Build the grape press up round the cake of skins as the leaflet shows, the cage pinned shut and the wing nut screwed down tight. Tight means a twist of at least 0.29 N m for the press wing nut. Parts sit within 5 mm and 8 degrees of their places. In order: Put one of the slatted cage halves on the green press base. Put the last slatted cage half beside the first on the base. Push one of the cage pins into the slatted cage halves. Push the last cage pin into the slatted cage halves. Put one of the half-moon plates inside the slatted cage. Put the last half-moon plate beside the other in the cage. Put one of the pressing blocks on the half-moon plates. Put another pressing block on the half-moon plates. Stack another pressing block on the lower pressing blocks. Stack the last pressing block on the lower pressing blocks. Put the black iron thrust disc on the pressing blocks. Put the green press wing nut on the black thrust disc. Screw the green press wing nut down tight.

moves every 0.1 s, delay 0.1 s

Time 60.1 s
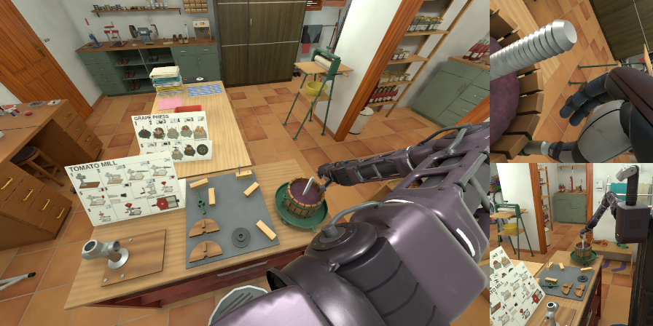C547 R585641361533594509473501596026t512520605i520558605m506559605r491533555l482533550e597546301

R447497530501493500500
R444500527501494500500
R444503523500494500500
R443506519500494500500
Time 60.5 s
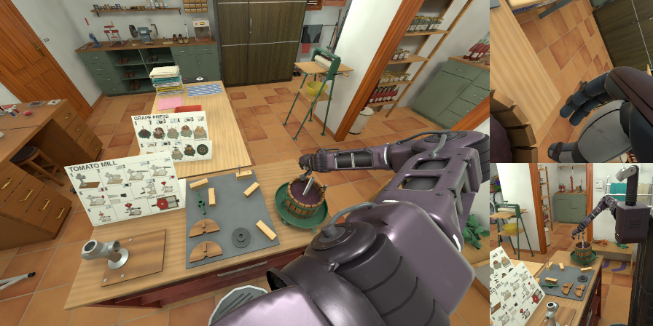C547 R565640372532594512465500594026t512520605i520559605m506559605r491533555l482533550e593558306

R442507519501494500500
R442507519501494500500
R442507519501495500500
R441507518501495500500
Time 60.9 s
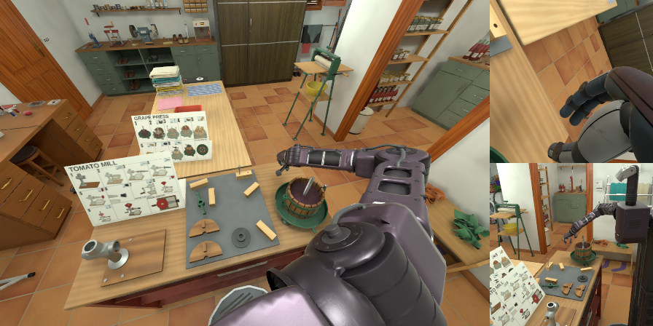C547 R542643380531594514458501591026t512520605i520559605m506559605r491533555l482533550e582574313

R442507518501495500500
R443507518501494500500
R443508518500494500500e454520517
R443508518500494500500e450516516
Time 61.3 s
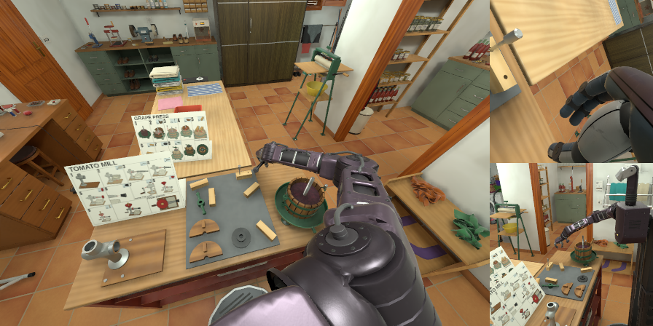C547 R519646387530594517451500587026t512520605i520559605m506559605r491533555l482533550e565584320

R442507518501495501500e447513514
R447508516501495501500
R460514512501496500500
R476518507
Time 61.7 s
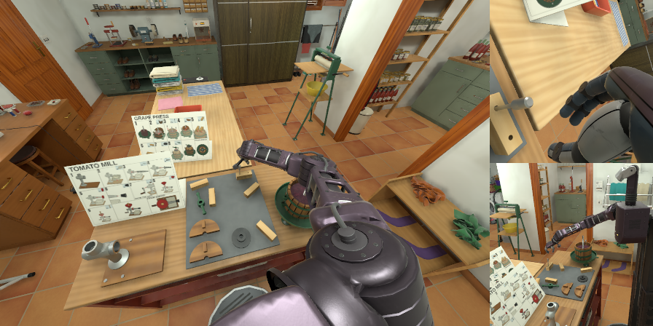C547 R496651395529594518445500583026t512520605i520559605m506559605r491533555l482533550e545589324

R490513502501499500500
hold
hold
hold
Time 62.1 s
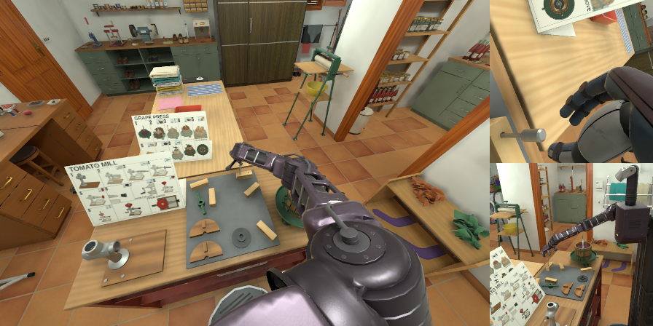C547 R493654396529594519444500583026t512520605i520559605m506559605r491533555l482533550e540591324

hold
hold
hold
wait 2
R501509498
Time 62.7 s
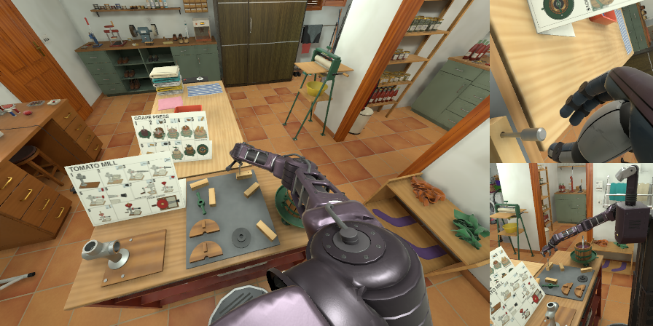C547 R493654396528594519444500583026t512520605i520559605m506559605r491533555l482533550e540591324

R501518498
R500522498
R499520499
R499512499
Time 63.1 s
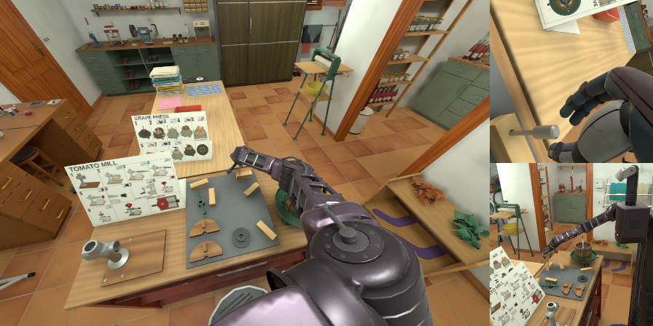C547 R494661396528594519444500583026t512520605i520559605m506559605r491533555l482533550e536594322

R500504498
hold
Rt500508500i500495500m500494500
hold
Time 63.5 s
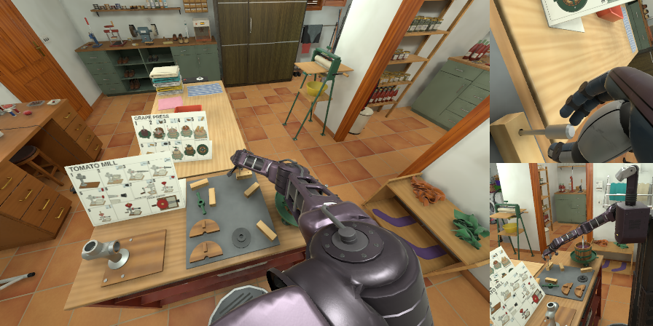C547 R494663396528594519444500583026t512520605i520558605m506559605r491533555l482533550e536594322

Ri500494500m500494500
Rt500507500i500494500m500494500
Rt500506500i500494500m500494500
Rt500506500i500494500m500494500
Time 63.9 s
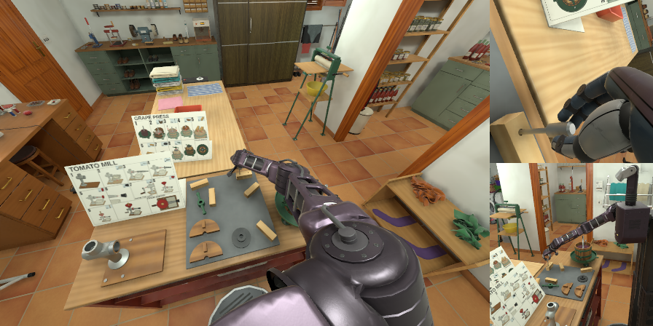C547 R494663396528594519444500583010t512529605i520551606m506551606r491533555l482533550e536594322

Rt500504498i500498499m500498499
Rt501509497i499497499m499497498r500500499l501500499
Rt501513495i499496498m499496497r500500497l501500498
Rt501512496
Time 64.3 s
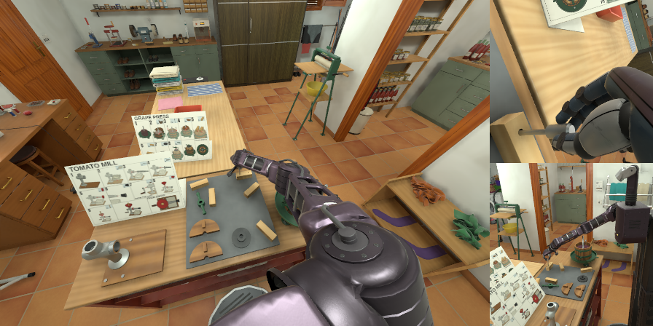C547 R494663396528594519444500583008t512530605i520550606m505550606r491533555l482533549e536594322

Ri499494498m500494498l501500498
Rr500500498l500500498
Rr500500498
hold
R500493499r500500498l500500498
